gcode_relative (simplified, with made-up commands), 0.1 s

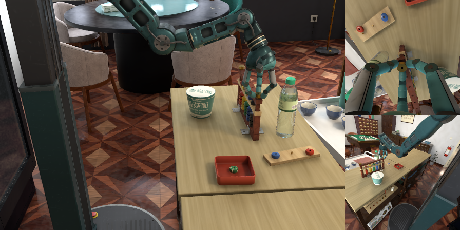R 592 -115 978, 0 0 -100, -65 76 0, 19, tips 0 -19 152, 15 9 152, -15 9 152. Base. Camera 222 -1225 1492, 6 89 -46, 100 -9 -4

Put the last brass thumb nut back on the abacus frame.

G91 G1 X0.3 Y0.2 Z0.4 A-0.2 B0.1 C-3.5 S4.3
